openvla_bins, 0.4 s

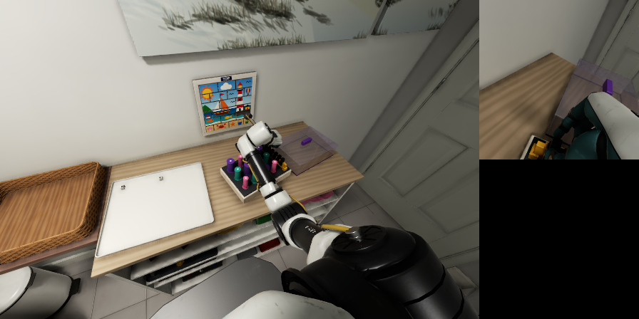R 129 -72 814, -12 41 91, 83 -45 32, 6, tips 17 33 123, 15 64 126, 6 45 65, -10 42 57, -22 41 52. Base. Head -29 46. Camera 640, 0 -69 -73

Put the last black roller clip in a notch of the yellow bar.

128 122 122 128 128 128 45 127 125 128 128 127 129 128 126 132 128 128 130 129 126 132 128 128 128 128 128
